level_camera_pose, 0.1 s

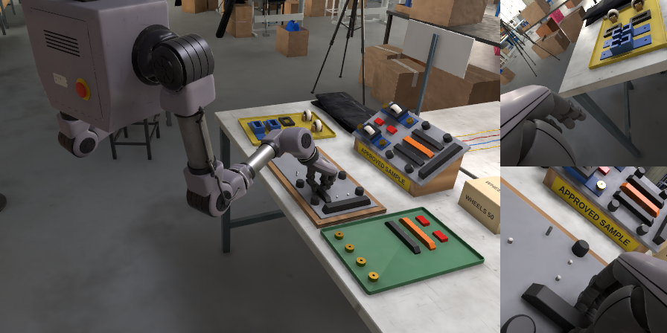R 235 736 1135, 0 100 0, 92 0 40, 13, tips 15 33 124, 22 61 125, 5 60 125, -12 43 56, -28 40 51. L -298 642 1482, 0 100 0, -62 0 -79, 96, tips 15 12 123, 26 -105 124, 5 -106 125, -16 -106 122, -40 -102 103. Base. Camera 773, 1 50 86, 100 -2 0
R559684534500600500592500540013t500500500i500500500m500500500r500500500l500500500 L425660621500600500438500421096t500500500i500500500m500500500r500500500l500500500 B500500500

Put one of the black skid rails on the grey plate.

R559684534500600500591500540013t500500499i500501500m500501500 L425660620
